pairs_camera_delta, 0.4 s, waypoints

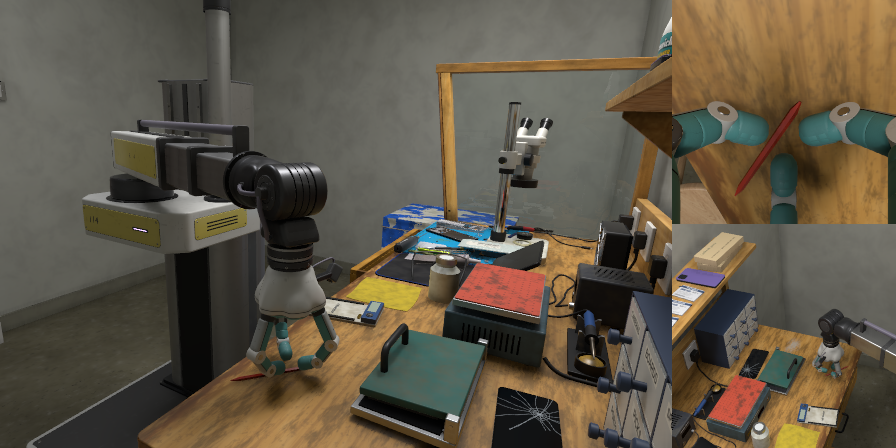R -64 198 578, -3 97 23, 35 23 -91, 22, tips 0 -19 133, 17 10 132, -17 10 133. Camera 341, 4 -97 -24

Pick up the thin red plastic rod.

position x=+0 y=+10 z=+2 grip=-1 thumb thumb_x=+0 thumb_y=+1 thumb_z=+0 index index_x=-1 index_y=+0 index_z=+0 middle middle_x=+1 middle_y=+0 middle_z=+0
